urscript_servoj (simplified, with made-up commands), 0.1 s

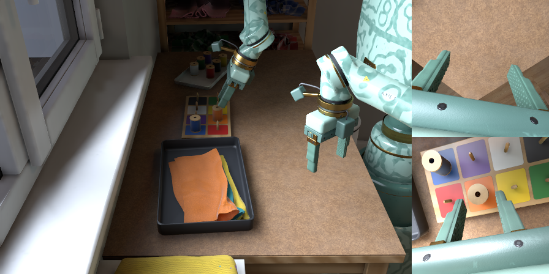R joints 89 26 -126 98 -153 68 -89, 500 -156 83, 43 -9 -90, -22 -98 0, 41. L joints 29 46 -42 120 98 -129 31, 359 243 127, -1 0 -100, -92 -40 1, 80. Torso joints 394. Base. Camera 761 990 715, -15 -83 -54, -98 20 -3
right: servoj([1.5470, 0.4453, -2.1936, 1.7145, -2.6743, 1.1893, -1.5544])
right: rq_move(159)
left: servoj([0.5135, 0.7991, -0.7379, 2.1002, 1.7052, -2.2460, 0.5461])
left: rq_move(70)
set_torso([0.394])
set_base([0.000, 0.000, 0.0000])

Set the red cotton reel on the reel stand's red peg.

right: servoj([1.5804, 0.4826, -2.1998, 1.7759, -2.6777, 1.2240, -1.5373])
left: servoj([0.5140, 0.7986, -0.7381, 2.0993, 1.7053, -2.2464, 0.5459])
set_base([0.000, 0.000, 0.0001])
